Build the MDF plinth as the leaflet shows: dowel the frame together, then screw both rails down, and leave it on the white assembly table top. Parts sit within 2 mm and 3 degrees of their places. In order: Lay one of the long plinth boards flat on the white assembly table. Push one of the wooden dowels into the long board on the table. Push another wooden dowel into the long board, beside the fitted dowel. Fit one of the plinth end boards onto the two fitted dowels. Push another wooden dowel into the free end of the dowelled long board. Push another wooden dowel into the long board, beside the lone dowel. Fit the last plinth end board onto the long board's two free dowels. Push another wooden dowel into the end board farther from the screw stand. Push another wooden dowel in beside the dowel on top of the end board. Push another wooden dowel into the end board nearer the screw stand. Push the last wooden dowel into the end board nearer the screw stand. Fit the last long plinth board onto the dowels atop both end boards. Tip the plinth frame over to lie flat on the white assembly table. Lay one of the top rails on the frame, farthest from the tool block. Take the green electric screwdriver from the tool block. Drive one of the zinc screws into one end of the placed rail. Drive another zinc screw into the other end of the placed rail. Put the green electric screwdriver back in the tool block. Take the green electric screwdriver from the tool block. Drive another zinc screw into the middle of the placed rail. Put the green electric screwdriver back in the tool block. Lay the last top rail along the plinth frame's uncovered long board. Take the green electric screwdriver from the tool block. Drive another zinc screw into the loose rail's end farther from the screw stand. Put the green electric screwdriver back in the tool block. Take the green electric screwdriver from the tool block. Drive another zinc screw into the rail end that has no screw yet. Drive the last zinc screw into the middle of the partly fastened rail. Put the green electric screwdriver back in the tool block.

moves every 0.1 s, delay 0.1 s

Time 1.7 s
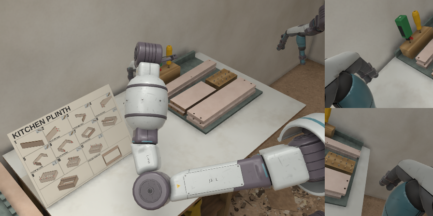C539 R647704595500600500455500589119t521486652i530630654m506630655e766695576 L481706532500600500546500411119t522514652i530370654m506370654e496723420

hold
R500498500 L500498500
R500495500e498499500 L500494500e500496500
R500490500e498496500 L500489500e501491500
R500485500e498491499 L500485499e501486500
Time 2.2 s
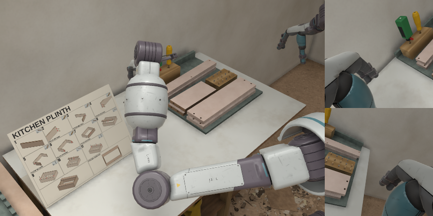C539 R647703595500600500454500589119t521486652i530630654m506630655e765695576 L481704532500600500546500411119t522514652i530370654m506370654e496722420

R501481499e498487499 L501482499e502483500
R501478499e498483499 L500478500e502480501
R500475500e497481499 L500474500e501478502
R499473500e496480500 L500473500e501478503
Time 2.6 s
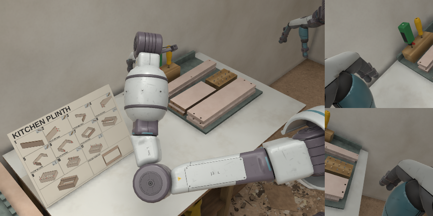C539 R648693594500600500455500589119t521486652i530630654m506630655e764689575 L481695532500600500546500411119t522514652i530370654m506370654e496715421

R499474500501500500500e497479499 L500474500e501478502
R500476500e499479498 L500475500501500501500e501478501
R501477500e500480498 L500477500e501479500
R501479500e500481498 L500479500500500500500e501480500
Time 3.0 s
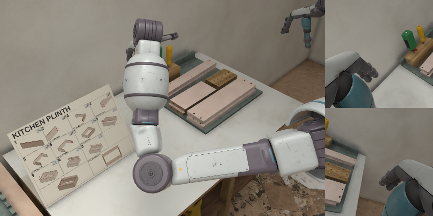C539 R647682595500600501455499589119t521486652i530630654m506630655e763680575 L481684532499600501546501411119t522514652i530370654m506370654e497705422

R500479500e500481498 L500480500e501480501
R499480500e500481498 L500480500e501480500
R500481500e501481498 L500480500e502480500
R500479499e501479497 L500479500e502479500
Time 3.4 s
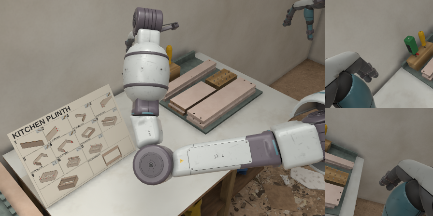C539 R647673595500600501455499589119t521486652i530630654m506630655e763672574 L481675532499600501546501411119t522514652i530370654m506370654e497696422

R500476499e501477497 L501477500e502478499
R500477500e501477497 L501476500e502477499
R500477500e502477496 L500476500501500500500e502477499
R500477500500500501500e502477496 L500477500e503477499
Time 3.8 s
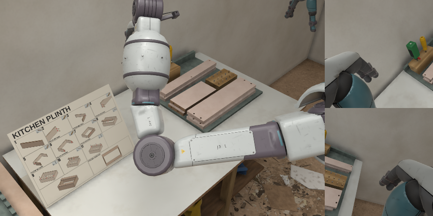C539 R647663594500600501454499589119t521486652i530630654m506630655e763662573 L481664532499600501546501411119t522514652i530370654m506370654e498686422

R500478500e502477495 L500478500e503477499
R500477500e502476495 L500477500e503476499
R500478500501500500500e502475495 L500478499e503476498
R500479499e502477494 L500480499e504478498
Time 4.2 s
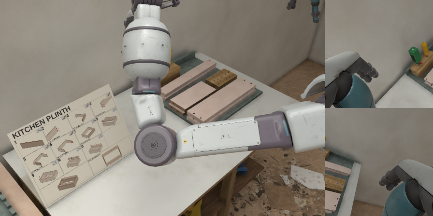C539 R647653594499600501454499589119t521486652i530630654m506630655e763651571 L481654532499600502545502411119t522514652i530370654m506370654e499676422

R501480499e502477493 L500480500e505478498
R501478500e503475492 L500478500e505476498
R500480501e503475492 L501480500e506477498
R500484500e503477491 L501484501e507479497
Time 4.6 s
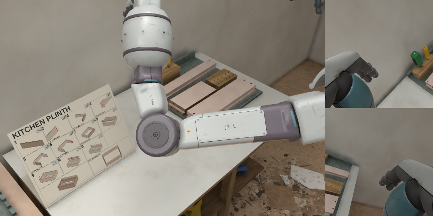C539 R648643594500600502455498589119t521486652i530630654m506630655e764641568 L481645531499600502546502411119t522514652i530370654m506370654e501665421

R500488501499500500500e504479489 L499488501e508480496
R500494501e503484490 L499494501499500500500e507485496
R499499501e501492494 L499500501e505493499
R499504501499500499500 L500506502499500500500
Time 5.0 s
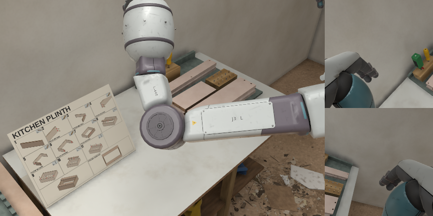C539 R648639594500600500454499589119t521486652i530630654m506630655e765631564 L481641532500600501546501411119t522514652i530370654m506370654e504657419

R499502501
hold
hold
hold
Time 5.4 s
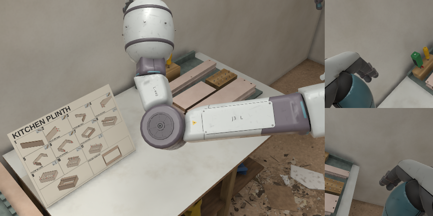C539 R647641595501600499454501589119t521486652i530630654m506630655e765632564 L481642533500600500546500411119t522514652i530370654m506370654e505657420

B500500502
R500498500 B500502509
B499504522
B499507537
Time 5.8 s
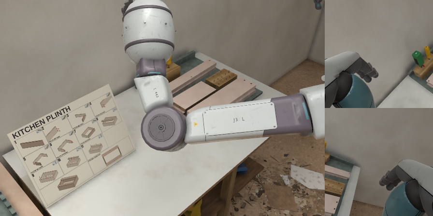C539 R644640594500600499453501588119t521486652i530630654m506630655e763632565 L479642529499600500547500412119t522514652i530370654m506370654e504657418

B498509550
R497497497501500500500 B498511560
B498512567
B497512571
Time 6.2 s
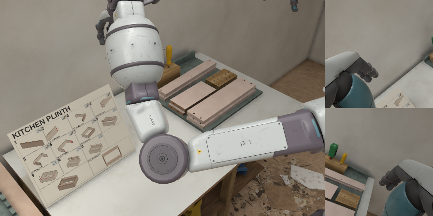C539 R614640585500600500439500580119t521486652i530630654m506630655e740632574 L462642494499600500561500421119t522514652i530370654m506370654e504657392

R501500500 B497512573
B497513572
B498512568
B498511560
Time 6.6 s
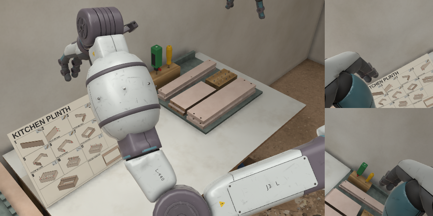C539 R577640566500600500423500564119t521486652i530630654m506630655e702632582 L448642444499600500577501436119t522514652i530370654m506370654e512657353

B498509551
B498507539
L502498502 B499504526
B500502512
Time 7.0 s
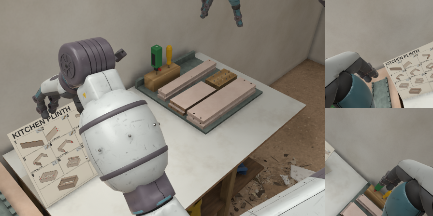C539 R554640548501600500415500553119t521486652i530630654m506630655e673632583 L444642409500600501585501447119t522514652i530370654m506370654e522657327

hold
hold
hold
hold
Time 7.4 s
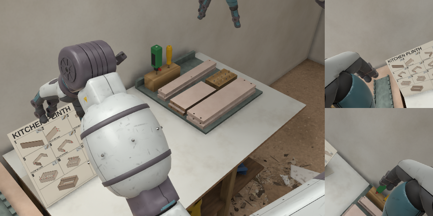C539 R553640548500600500415500552119t521486652i530630654m506630655e670632583 L445642407499600500585501448119t522514652i530370654m506370654e524657323

hold
hold
hold
hold
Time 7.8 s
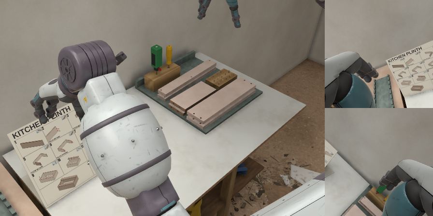C539 R553640547500600500414500552119t521486652i530630654m506630655e670632583 L445642407499600500586501448119t522514652i530370654m506370654e524657323

hold
R500500500 L500500500
R500501499
R500503498499499499500
R500504497498498498500
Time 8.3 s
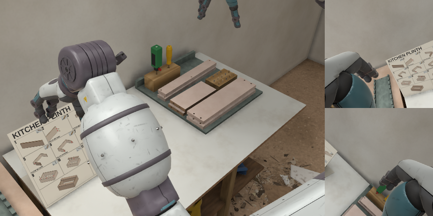C539 R553640547500600500414500552119t521486652i530630654m506630655e670632583 L445642407499600500586501448119t522514652i530370654m506370654e524657323

R499506496497497498500e501497500
R499507494496496497500e502496501
R500508493495496497500e501497500
R500510492494496496500e501499500
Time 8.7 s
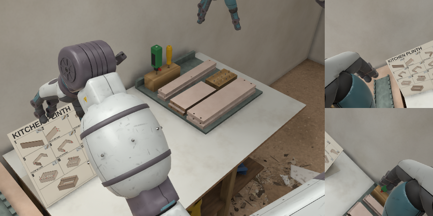C539 R553643545504600496412505548119t521486652i530630654m506630655e670631583 L445642407499600500586501448119t522514652i530370654m506370654e524657323

R500510492494495496500e501497500
R500511491493494496500e501497501
R501513490492494495500e501498501
R501512489491494495500e503497501
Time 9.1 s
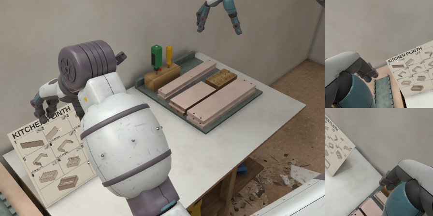C539 R553648541511599487410515540119t521486652i530630654m506630655e670630583 L445642407499600500586501448119t522514652i530370654m506370654e524657323

R501511487489494496500e503496500
R502511487488494496500e503497500
R502511487487494496500e501497500
R501509487487494496500e502496501
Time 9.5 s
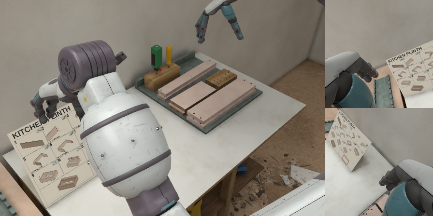C539 R554653535519594474408527528119t521486652i530630654m506630655e671629583 L445642407499600500586501448119t522514652i530370654m506370654e524657323

R501509487486494496500e502496501
R501506487484495497500e503496500
R500504488483496497500e503495500
R499502489482497498500e503495500
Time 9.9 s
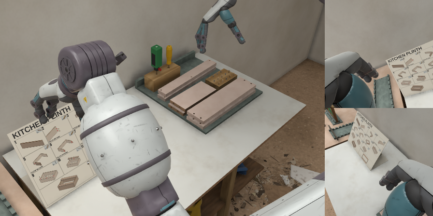C539 R555656528527586456408536513119t521486652i530630654m506630655e671627583 L445642407499600500586501448119t522514652i530370654m506370654e524657323

R497501491482499498500e503496501
R495498494481500499500e503495501
R493497496481501500500e504496500
R490493499480504501500e505495500
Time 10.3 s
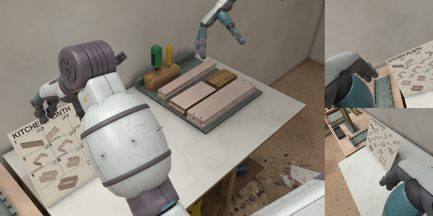C539 R554656523531570436408540499119t521486652i530630654m506630655e672625583 L445642407499600500586501448119t522514652i530370654m506370654e524657323

R488491503480506501500e505495500
R487493508480507501500e504497501
R484489511480509502500e505495501
R480484507479512502500e505496500
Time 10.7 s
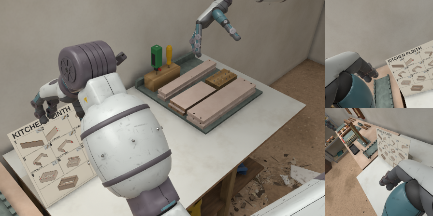C539 R549651523525549416407537494119t521486652i530630654m506630655e674623583 L445642407499600500586501448119t522514652i530370654m506370654e524657323

R475475498476515500500e503498500
R473469490473518497500e501499500
R472470491471519494500e501500500
R471469497471520492500e502499500
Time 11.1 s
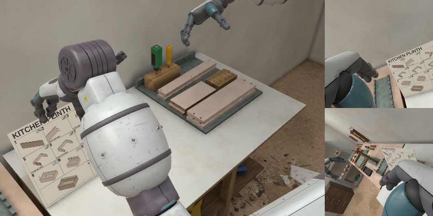C539 R537640523505516401407536501119t521486652i530630654m506630655e674621583 L445642407499600500586500448119t522514652i530370654m506370654e524657323

R470475504470520490500e501500500
R471484511470521488500e501501501
R472489517470521486500e503501501
R474497521470521484500e501500500
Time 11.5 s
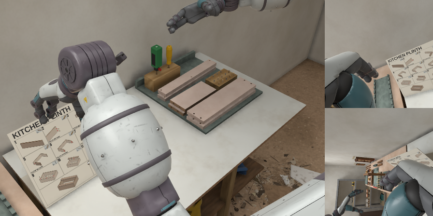C539 R523627525475474407414551509119t521486652i530630654m506630655e674621583 L445642407499600500586501448119t522514652i530370654m506370654e524657323

R476505523471521482500e502499500
R479517525472520480500e500500500
R482527526472520479500e500500500
R486534525473520478500e500499500
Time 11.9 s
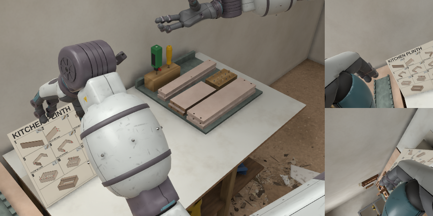C539 R511628537440451437433574505119t521486652i530630654m506630655e674621583 L445642407499600500586501448119t522514652i530370654m506370654e524657323

R492542523474519476500
R499551519474519474500
R506553515475518473500e500499500
R513558509477517473500e500498500
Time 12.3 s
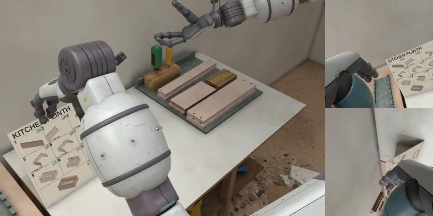C539 R506647550411459479462591487119t521486652i530630654m506630655e674620583 L445642407499600500586501448119t522514652i530370654m506370654e524657323

R520561504478516472500e499497500
R526561500480515471500e497497499
R529560506483515470500e496496499
R527553519490515471500e493495499
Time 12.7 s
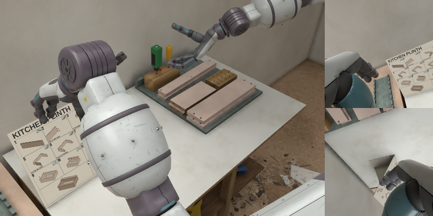C539 R514675554401497510494592460119t521486652i530630654m506630654e675620583 L445642407499600500586501448119t522514652i530370654m506370654e524657323

R525548533496513472500e490496499
R525539538499511473500
R527532536499509474500
R530527530499508475500
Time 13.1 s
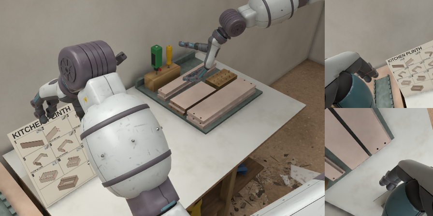C539 R528698566412539528521584450119t521486652i530630654m506630654e672619583 L445642407499600500586501448119t522514652i530370654m506370654e524657323

R532522525498507475500
R532517521496506477500
R530512517495505478500
R530509513495504479500e488494498
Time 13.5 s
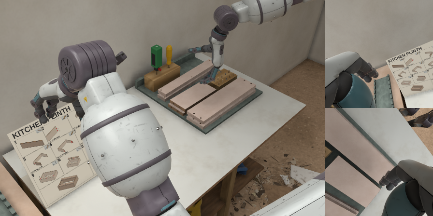C539 R543709577435568532544569443119t521486652i530630654m506630654e669618583 L445642407499600500586501448119t522514652i530370654m506370654e524657323

R528504510495503481500e489493498
R527500507494503482500e490495498
R525498505493502483500e491496498
R523496504493502485500e491496498
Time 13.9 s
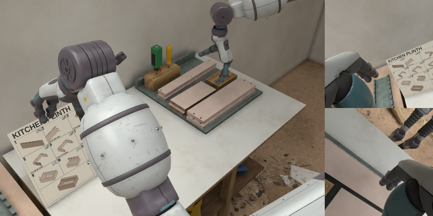C539 R558713581459587527558548434119t521486652i530630654m506630654e665616582 L445642407499600500586501448119t522514652i530370654m506370654e524657323

R521494503494501486500
R518492502494500487500
R516492501493501489500
R514491500493501490500e494497499
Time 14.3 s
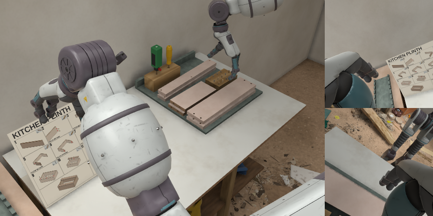C539 R569711581479596518565528429119t521486652i530630654m506630654e663615582 L445642407499600500586501448119t522514652i530370654m506370654e524657323

R512490500494500491500e493495498
R510491500495499492500e494497498
R509492499495500494500e495498499
R508495499495500494500
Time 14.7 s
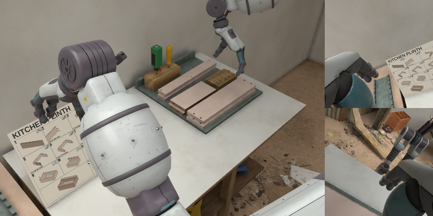C539 R575706580491599508568512427119t521486652i530630654m506630654e661614581 L445641407499600500586501448119t522514652i530370654m506370654e524657323

R506494500496500495500
R504494500497500497500
R504496500498500498500
R503497500499500498500
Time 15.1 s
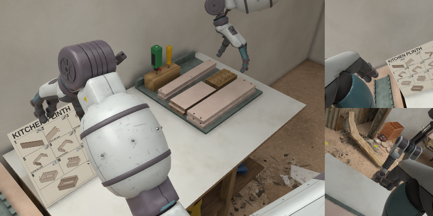C539 R578704580498600501568502427119t521486652i530630654m506630654e660614581 L445642407499600500586501448119t522514652i530370654m506370654e524657323

hold
hold
hold
hold
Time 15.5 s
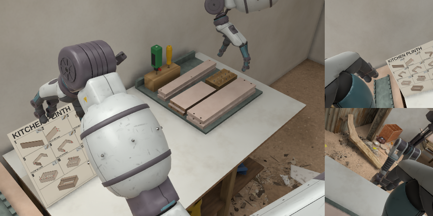C539 R579703580500600500568500427119t521486652i530630654m506630654e660614581 L445642407499600500586501448119t522514652i530370654m506370654e524657323

L500500502500501500500
L501500504499502501500e500497499
L502501507499504501500e500494497
L502502510498505501500e499493497
L503504513498507502500e499492497
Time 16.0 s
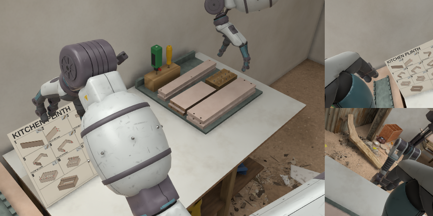C539 R579703580500600501568500427119t521486652i530630654m506630654e660613581 L445642408498600499584501445119t522514652i530370654m506370654e524656323

L504505516498508502500e499490496
L505506517498510502500e499487495
L506510518497511502500e500486494
L507512518497511502500e500485493
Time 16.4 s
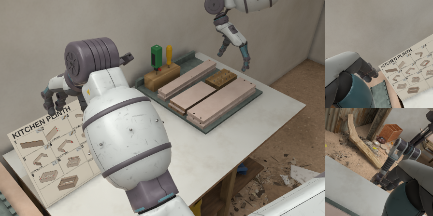C539 R579703580500600501568500427119t521486652i530630654m506630654e660614581 L447644415495600495576501436119t522514652i530370654m506370654e523651322

L507513517498512502500e501484491
L508518515498512501500e502484490
L509520514498512501500e502483490
R500499500 L509523511498513500500e503482488
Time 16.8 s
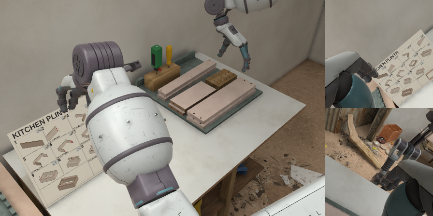C539 R579703579500600500568500427119t521486652i530630654m506630654e659614581 L450651422491599492564499423119t522514652i530370654m506370654e523645319

L510527508498512499500e504483488
L510527504499511499500e506483487
L511528502500511499500e507483486
L511532497500510498500e507485486
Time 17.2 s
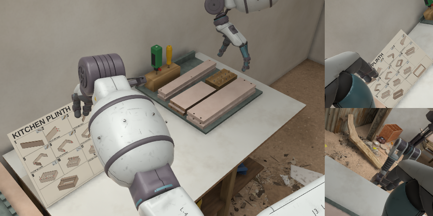C539 R579703580500600501568501427119t521486652i530630654m506630654e660613581 L454661426489599490549496413119t522514652i530370654m506370654e524637314

L510533495501508497500e508486485
L509531492501507497500e509486485
L510531489501506497500e509488486
L510531487502505497500e510490485
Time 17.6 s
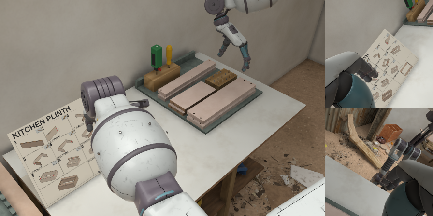C539 R579703580500600501568500427119t521486652i530630654m506630654e660613581 L459675424491599491537495407119t522514652i530370654m506370654e527630308

L510530486503504497500e510491486
L509528486503503497500e510492486
L508526485502501497500e509493488
L508525485502501497500e509495489
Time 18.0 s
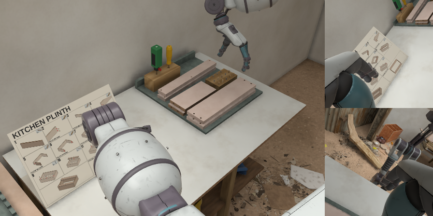C539 R579703580500600501568501427119t521486652i530630654m506630654e660613581 L463688419495600495531496405119t522514652i530370654m506370654e531626302

L507520487503501498500e509495489
L507519488502500498500e507496492
L506519488502499498500e506498493
L504512490e506498493
